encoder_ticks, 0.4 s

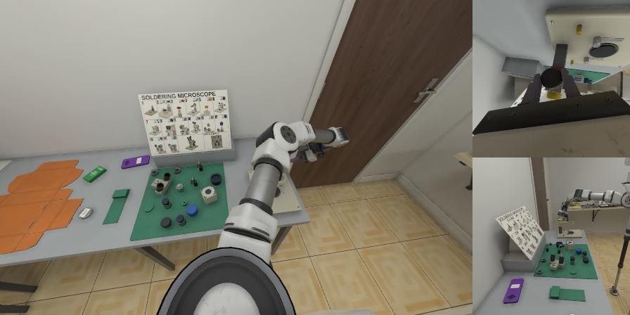R joints 22 98 122 58 93 109 8, 747 -322 134, 25 71 -66, -94 0 -34, 38. Torso joints 635. Base. Camera 250 -11 678, 69 -9 -72, -13 -99 0
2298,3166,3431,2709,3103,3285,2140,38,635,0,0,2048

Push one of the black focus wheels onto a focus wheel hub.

2276,3171,3430,2740,3101,3281,2131,28,635,0,0,2048
